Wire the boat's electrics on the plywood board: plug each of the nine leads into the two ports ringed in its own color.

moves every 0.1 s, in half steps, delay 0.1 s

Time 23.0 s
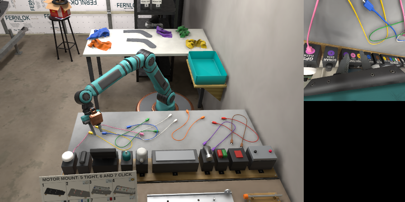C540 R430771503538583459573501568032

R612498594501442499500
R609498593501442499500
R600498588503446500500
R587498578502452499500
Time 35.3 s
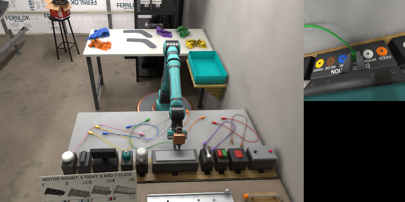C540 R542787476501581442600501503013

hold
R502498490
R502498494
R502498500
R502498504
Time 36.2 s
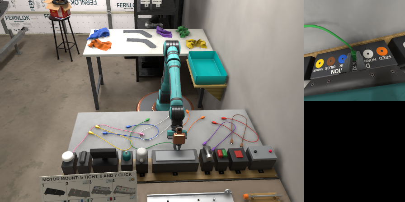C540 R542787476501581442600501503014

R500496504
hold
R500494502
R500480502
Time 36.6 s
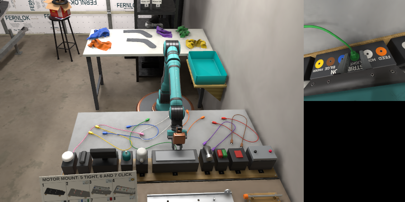C540 R542787476502581442600500504032

R498464506
R489454528498496500500
R478456555498488500500
R453470598500476500500
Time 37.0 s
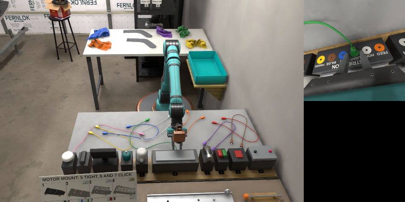C540 R542782478503581442600500505032

R429486629502462500500
R409496649502452500500
R402498651502448500500
R396498640502444501500
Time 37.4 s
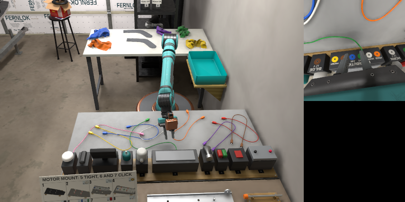C540 R530779499515581444597500526032

R393500625502442501500
R393500598504440502500
R391500570503440502500
R391500541503438502500
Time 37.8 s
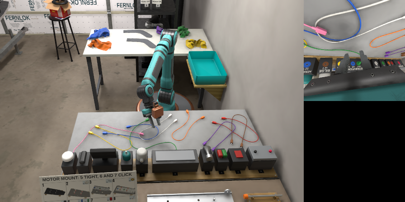C540 R508778524536581455578501563032

R392500522503440503500
R402502503504446502500
R417502490504454502500
R443504481503468501500
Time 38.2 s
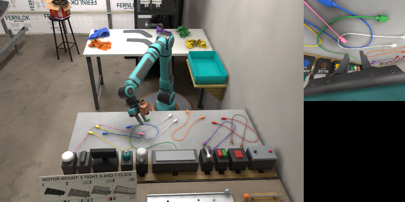C540 R491778528548582469553501585032

R468504478501480502500
R489502485
hold
hold
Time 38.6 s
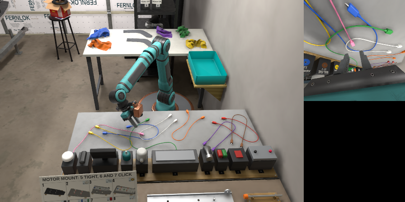C540 R483779524552583478539500592032

hold
R504498498
R507498497500498500500
R517498493501494502500
R526498489502492506500
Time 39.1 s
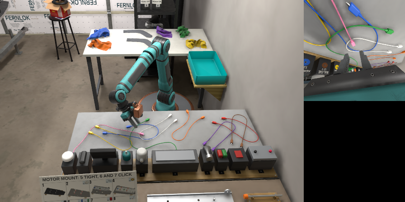C540 R484780524552583478538500592032

R530498488503490507500
R530502488502492506500
R523518492501494504500
R513540495501496502500
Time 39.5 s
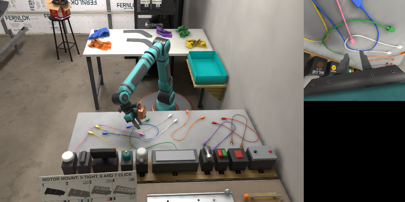C540 R489780521550585483533500594032

R506564498
R504576501
R503564501
R501540502
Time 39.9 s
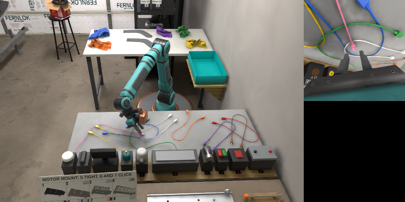C540 R490792520550585484531500595032

R501516502
hold
hold
hold
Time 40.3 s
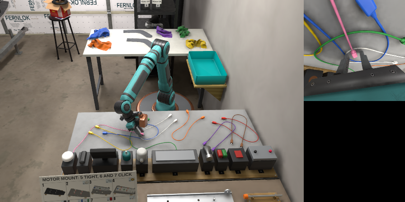C540 R489796520550585484531500595032

R503496501500500500468
hold
hold
hold
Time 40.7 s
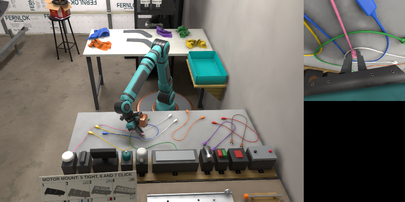C540 R489796520550585484531500595013

hold
hold
hold
hold
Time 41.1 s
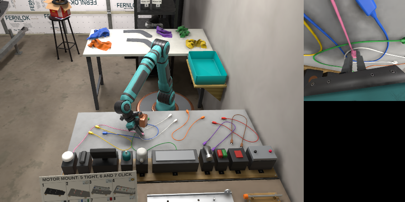C540 R489796520550585484531500595013

R501488502
R501476502
R497448499500504500500
R491424492500510500500
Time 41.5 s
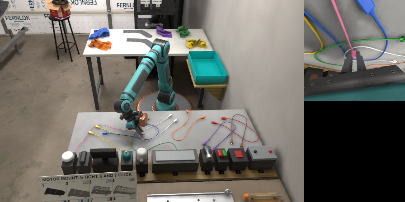C540 R489794520550585484532500595013

R470418474498524501500
R448430455497540499500
R421456435498556496500
R406478424496568497500
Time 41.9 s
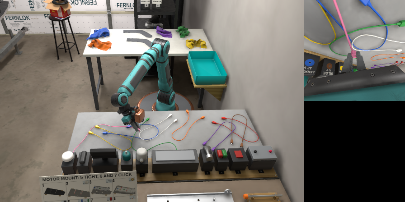C540 R480779513545585472553500585013

R396492416496576498500
R392494415494578499500
R389496414494580500500
R390496414494578501500
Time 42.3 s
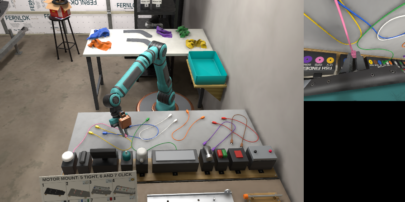C540 R460779497528583453587499550013

R399498415495574501500
R411500418496564500500
R437518430496548501500
R461532446498530502500
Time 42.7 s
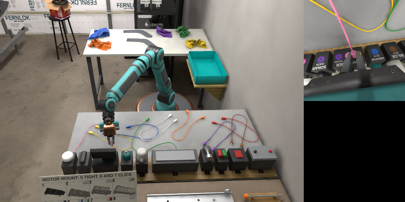C540 R443780481507582444599499510013

R483538468498514504500
R495532486
R500518498
hold
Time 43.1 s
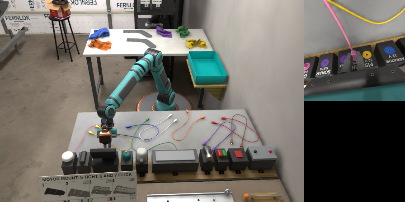C540 R440786477502582443600500504013

R502498502500500500500
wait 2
R500498496
R500500490
R501500486
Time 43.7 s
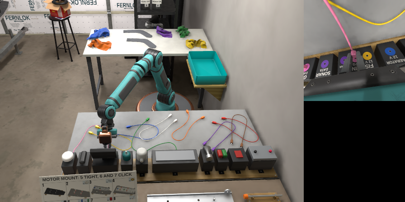C540 R440786477502582443600500504013

R501500484
R503498484
R503496482
R503494482
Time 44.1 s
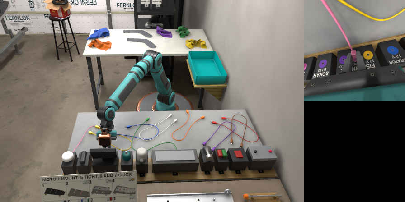C540 R440787474502582443600500504013

R503496480
R503496486
R503496486
R502498490
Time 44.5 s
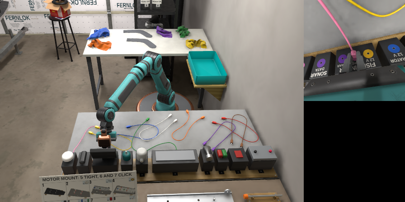C540 R440787472502583444600500504013

R502498494
R502498498
R502498502
R502496504498500500500
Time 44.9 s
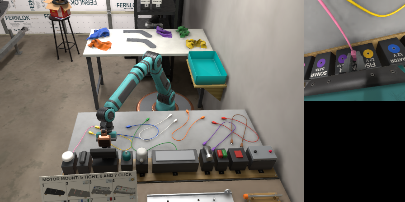C540 R440787472502582444600500504013

hold
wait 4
R504496504
hold
hold
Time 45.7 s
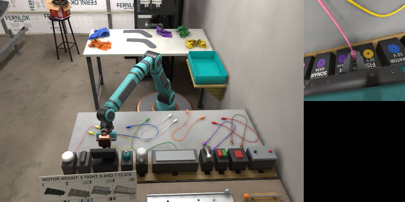C540 R440787472502582443600500504013

R502496502
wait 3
R502496502500500500519
R502496504
hold
R502496504
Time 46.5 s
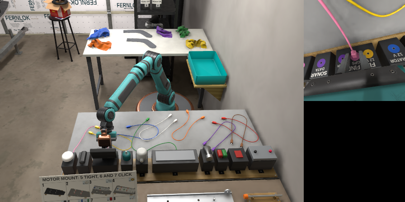C540 R440787472502582443600500504032

R504490502
R504476502
R506454510500498500500
R509426524500492500500
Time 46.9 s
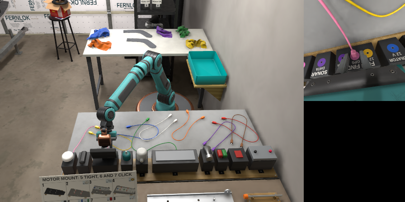C540 R440785472502582443600500504032

R520412551500478500500
R539420586500458500500
R555444618502440500500
R569470642502426500500
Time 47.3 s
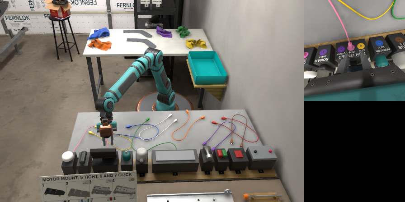C540 R445771483512582444598500522032

R576488652502418501500
R580498655502412501500
R578498651503412499500
R578500639503412500500
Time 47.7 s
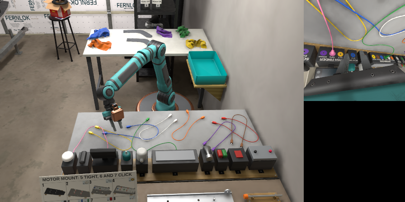C540 R457768508534583456578501563032

R577500625503412500500
R576500611503410500500
R574498597504410500500
R574500580504410501500
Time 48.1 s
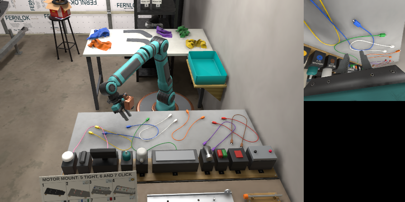C540 R472768534553583485525502597032

R572502570502412502500
R571506561502412502500
R565518553502416502500
R556540540502426500500
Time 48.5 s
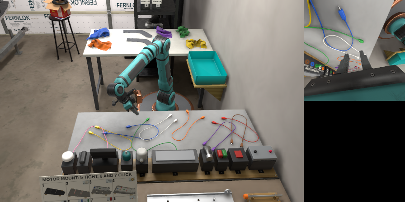C540 R485769546552584516470501595032

R543554528502442501500
R528550515502464501500
R516532505502482501500
R507514500
